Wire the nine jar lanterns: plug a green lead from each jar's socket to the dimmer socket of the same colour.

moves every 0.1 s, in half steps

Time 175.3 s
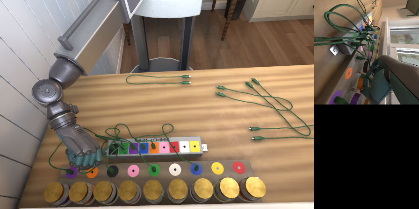C556 R442624280481566427597500475000t517536605i519557604m507533570r492529564l484531556e435585343

hold
R503512497486500504500t501509494i502490494
R502524494474500507500
R502528494470500508500t501510494
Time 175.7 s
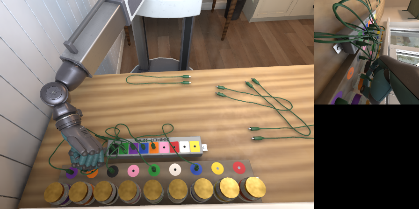C556 R443627279479556420597500475000t517536605i519557604m507533570r492529564l484531556e436590345

R499524494474500507500i502490494
R500522497481500505500
R500518497487500503500
R501516498
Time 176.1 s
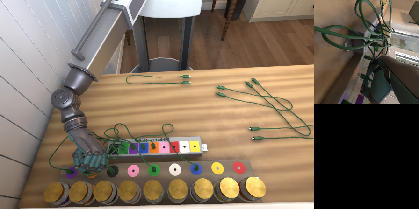C556 R443631278478545413597500475000t517536605i519557604m507533570r492529564l484531556e437599348

R500510500
R499508504
R499508507
R499508510t502511493i502489493
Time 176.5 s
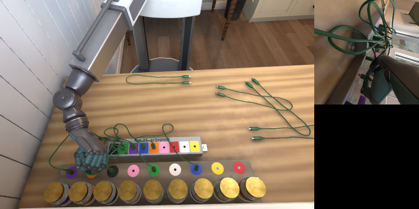C556 R443632279478545413597500475000t516536605i519557604m507533570r492529564l484531556e437601349

R498508512t503513491i503487491
R499508507t503515490i503485490
Rt503517489i502484489
R500506497t504519487i504483487
